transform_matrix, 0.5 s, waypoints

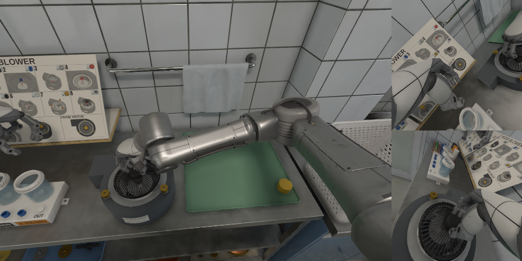R 511 166 145, 0 0 -100, 45 89 0, 36, tips 14 21 134, 26 72 135, 7 75 137, -11 47 60. L 530 437 278, 0 0 -100, -94 34 0, 40, tips 14 -22 134, 25 -79 135, 7 -79 135, -11 -43 71. Base. Camera 138 -5 662, 72 -7 -69, -9 -100 0
right matrix: -0.894 0.448 -0.003 0.511 0.448 0.894 0.003 0.166 0.004 0.002 -1.000 0.145; gripper: 0.036; thumb: 0.014 0.021 0.134; index: 0.026 0.072 0.135; middle: 0.007 0.075 0.137; ring: -0.011 0.047 0.060
left matrix: -0.341 -0.940 0.001 0.530 -0.940 0.341 -0.001 0.437 0.001 -0.001 -1.000 0.278; gripper: 0.040; thumb: 0.014 -0.022 0.134; index: 0.025 -0.079 0.135; middle: 0.007 -0.079 0.135; ring: -0.011 -0.043 0.071
base: 0.000 0.000 0.000

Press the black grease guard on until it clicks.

right matrix: -0.894 0.448 -0.004 0.511 0.448 0.894 0.001 0.166 0.004 -0.001 -1.000 0.145; gripper: 0.047; thumb: 0.013 0.016 0.134; index: 0.025 0.080 0.135; middle: 0.006 0.082 0.136; ring: -0.011 0.046 0.063
left gripper: 0.041; ring: -0.011 -0.044 0.071
